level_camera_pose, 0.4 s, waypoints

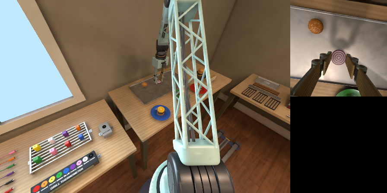R 131 684 940, 0 100 2, 82 -2 57, 50. Camera 765, 0 69 72, 100 0 0
R533671485500600502582498557050

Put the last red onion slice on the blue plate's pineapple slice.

R530667446500600500582500557050
